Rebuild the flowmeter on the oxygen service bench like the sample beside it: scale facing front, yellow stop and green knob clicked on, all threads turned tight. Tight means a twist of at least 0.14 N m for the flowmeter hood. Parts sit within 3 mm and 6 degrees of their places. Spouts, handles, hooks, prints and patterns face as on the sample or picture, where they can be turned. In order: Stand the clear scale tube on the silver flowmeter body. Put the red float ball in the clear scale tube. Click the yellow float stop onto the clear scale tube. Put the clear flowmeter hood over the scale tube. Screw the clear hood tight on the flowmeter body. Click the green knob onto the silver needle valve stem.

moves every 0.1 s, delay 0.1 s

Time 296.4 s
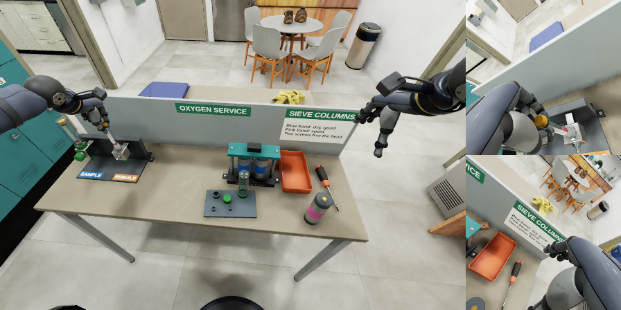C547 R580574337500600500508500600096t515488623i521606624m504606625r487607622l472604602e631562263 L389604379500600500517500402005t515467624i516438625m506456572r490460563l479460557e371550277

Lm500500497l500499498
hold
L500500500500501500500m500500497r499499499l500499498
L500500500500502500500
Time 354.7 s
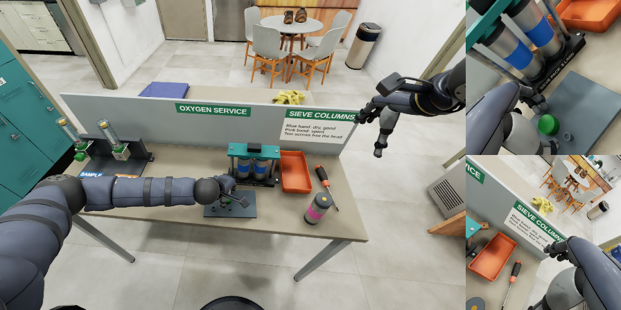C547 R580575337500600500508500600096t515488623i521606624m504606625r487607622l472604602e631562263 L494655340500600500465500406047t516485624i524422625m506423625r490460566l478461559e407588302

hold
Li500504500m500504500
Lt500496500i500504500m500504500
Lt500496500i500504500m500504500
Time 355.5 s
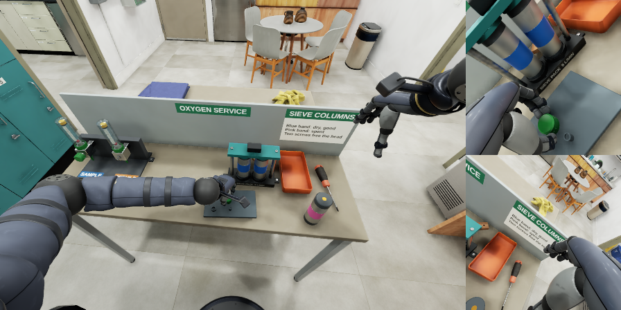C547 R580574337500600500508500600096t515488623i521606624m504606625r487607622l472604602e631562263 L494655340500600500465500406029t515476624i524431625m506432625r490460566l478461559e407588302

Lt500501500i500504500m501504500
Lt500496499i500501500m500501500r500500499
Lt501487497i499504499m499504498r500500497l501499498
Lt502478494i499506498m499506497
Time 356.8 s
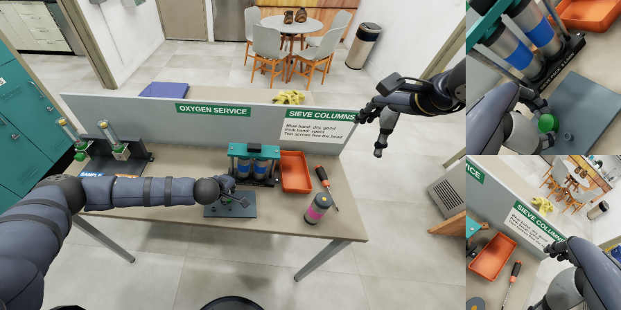C547 R580574337500600500508500600096t515488623i521606624m504606625r487607622l472604602e631562263 L494654340499600500465500406024t515473624i524434625m506433625r490460559l479460554e407588302

L494472501500506506500t502481495r500499498l500499498
L491475501501508508500
L490484501501511511500
L487492501501513513500r500499499
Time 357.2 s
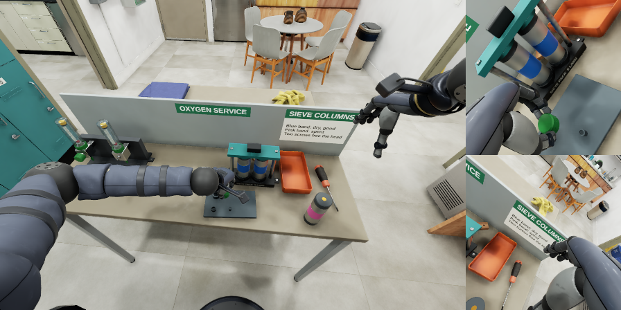C547 R580575337500600500508500600096t515488623i521606624m504606625r487607622l472604602e631563263 L491644341490600502457498410024t515473624i524434625m506433625r490459557l478458551e406580306

L483494502501514513500
L480494502501513513500
L478494502501513513500e493480503
L478494502501513514500e493482502
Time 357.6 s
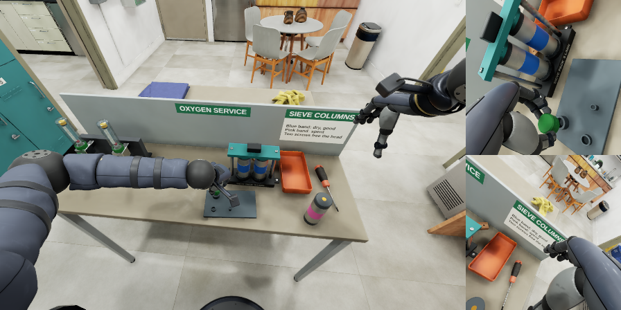C547 R580575337500600500508500600096t515488623i521606624m504606625r487607622l472604602e631563263 L484641341472596507441489420024t515473624i524434625m506433625r490458556l478458551e404574307

L478493502501513514500e492485500
L478493502501514513500e492485499
L478494502501514513500e492484499
L478494502501513514500
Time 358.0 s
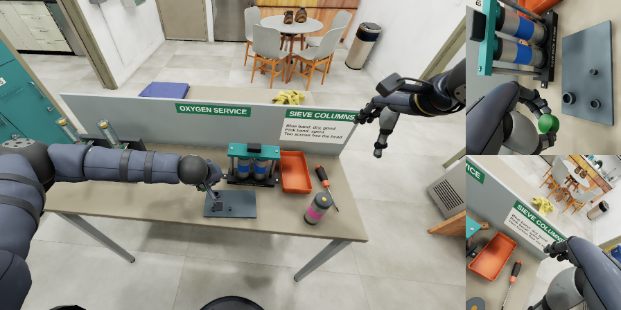C547 R580575337500600500508500600096t515488623i521606624m504606625r487607622l472604602e631563263 L474637343456588516429477433024t515473624i524434625m506433625r490458556l478458551e401566307

L478494501501513514500
L477494501501513513500
L477494501501513513500
L478493501502513513500
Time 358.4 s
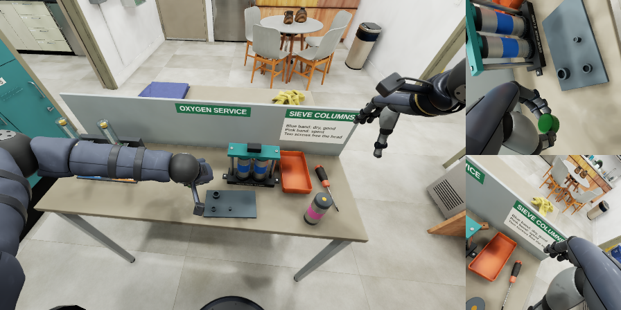C547 R580575337500600500508500600096t515488623i521606624m504606625r487607622l472604602e631563263 L463635344443577528423463448024t515473624i524434625m506433625r490458556l478458551e397561306

L477494501501513514500
L477494502501513514500
L477494502501513513500
L477494501501513513500e490489493
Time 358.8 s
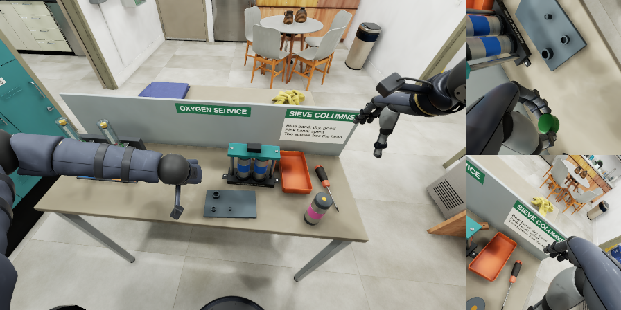C547 R580575337500600500508500600096t515488623i521606624m504606625r487607622l472604602e631563263 L453631345436564542423448462024t515473624i524434625m506433625r490458556l478458551e393556304

L476494501501513513500e490489492
L476495501502514514500e488489491
L476495502502514514500
L477494501501513513500
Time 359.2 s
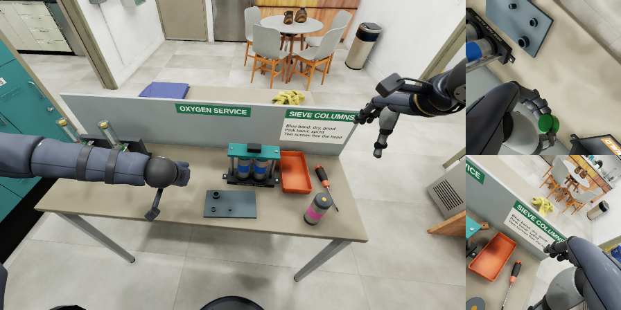C547 R580575337500600500508500600096t515488623i521606624m504606625r487607622l472604602e631563263 L443629346434550556429434476024t515473624i524434625m506433625r490458556l478458551e388552300

L476494501501513513500
L476494501501513513500e484500482
L476494501501513514500e483503481
L475495502501513514500e482503479
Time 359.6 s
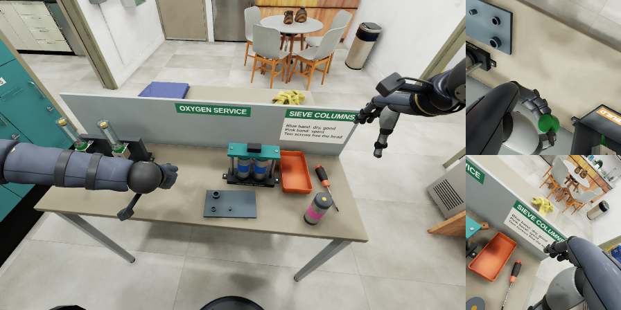C547 R580575337500600500508500600096t515488623i521606624m504606625r487607622l472604602e631562263 L432625347439536570440421488024t515473624i524434625m506433625r490458556l478458551e382550294

L476495502502513513500e482503477
L478496501502513513500e482504476
L480497501501513514500e484506477
L482499501501513514500
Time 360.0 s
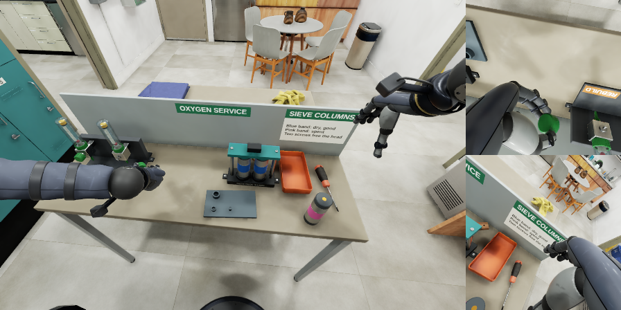C547 R580575337500600500508500600096t515488623i521606624m504606625r487607622l472604602e631563263 L423623348448523582456410497024t515473624i524434625m506433625r490458556l478458551e375551284

L483500501501513513500
L482501501501514513500e489504478
L478503501502514514500
L471507502502513514500
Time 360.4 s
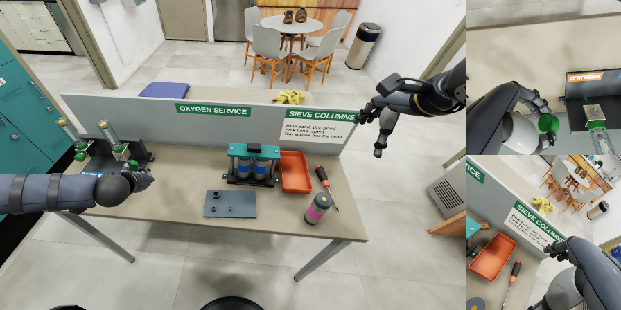C547 R580575337500600500508500600096t515488623i521606624m504606625r487607622l472604602e631563263 L415622349462513592475403503024t515473624i524434625m506433625r490458556l478458551e370553276

L465511504501513513500e488502470
L462515504501513513500
L464518503501513513500
L469519503501513512500
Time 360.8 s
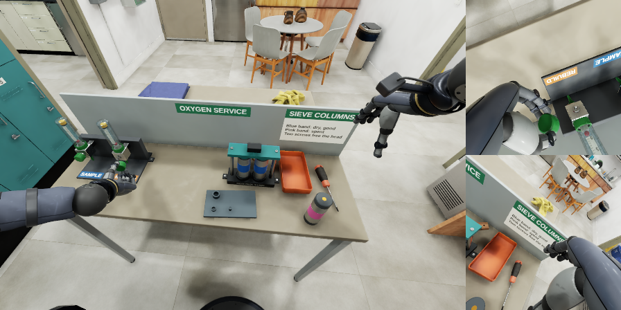C547 R580575337500600500508500600096t515488623i521606624m504606625r487607622l472604602e631563263 L402626351479504598496400503024t515473624i524434625m506433625r490458556l478458551e365554264

L473518503501512512500
L477517502501511511500
L482515501501509509500
L488510503501507507500
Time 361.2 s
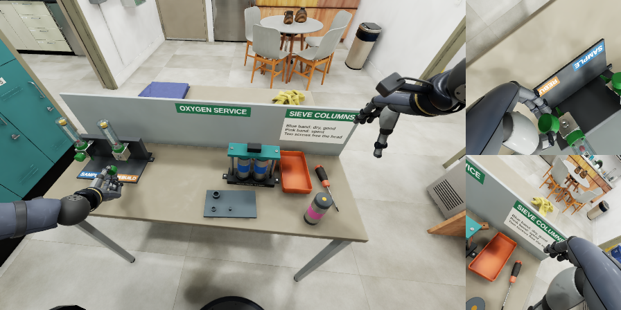C547 R580575337500600500508500600096t515488623i521606624m504606625r487607622l472604602e631562263 L390634352497500600514401501024t515473624i524434625m506433625r490458556l478458551e364555260

L494505506500506506500
L498501508500505505500
L500500507500504504500
L500500504500503503500
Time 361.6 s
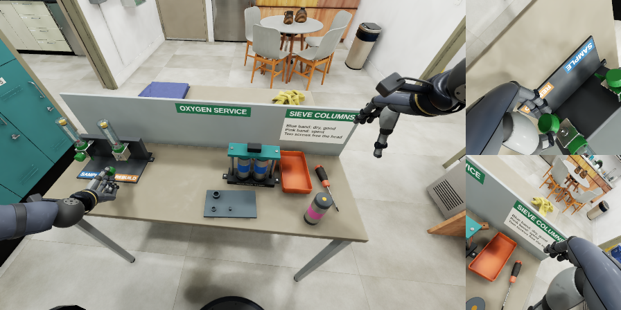C547 R580575337500600500508500600096t515488623i521606624m504606625r487607622l472604602e631563263 L387637354507500600523403498024t515473624i524434625m506433625r490458556l478458551e364556261

L500500501500501501500
hold
hold
L501499507
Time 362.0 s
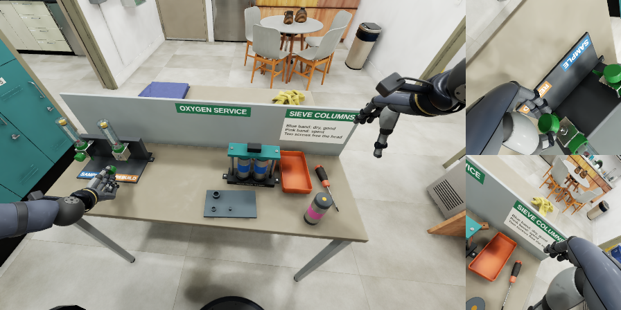C547 R580575337500600500508500600096t515488623i521606624m504606625r487607622l472604602e631563263 L387637356509500600526403498024t515473624i524434625m506433625r490458556l478458551e365556261

L502499514499500500500
L502499517
L502499516499499500500
L501499512
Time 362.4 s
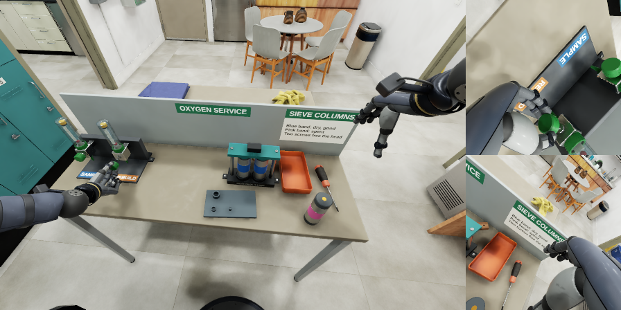C547 R580575337500600500508500600096t515488623i521606624m504606625r487607622l472604602e631562263 L388637361509501600526403499024t515473624i524434625m506433625r490458556l478458551e366556265

L501500509
L501500506
L500500504
L500500503
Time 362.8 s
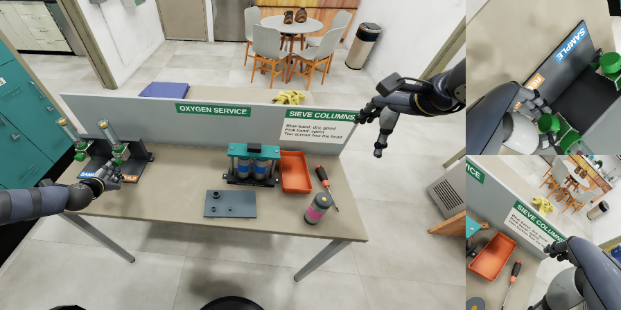C547 R580575337500600500508500600096t515488623i521606624m504606625r487607622l472604602e631563263 L388637365508501600526403499024t515473624i524434625m506433625r490458556l478458551e367557268

L500500503
L501499503
L501499504
L500500505
